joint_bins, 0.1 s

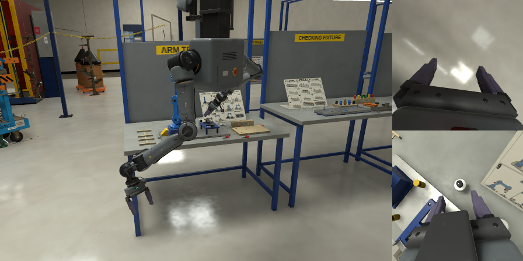R joints -12 73 -20 91 -23 -1 69, 459 -510 881, 59 19 -78, 23 -97 -6, 64. L joints -17 4 43 73 4 -84 -54, 72 529 669, -42 -4 -91, 9 99 -8, 94. Torso joints 525. Base. Camera -893 1245 1456, 61 -73 -31, -77 -64 -2

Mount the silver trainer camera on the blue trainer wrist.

142 116 119 108 127 141 105 173 128 128 128 128 128 128 128 255 128 128 128 128
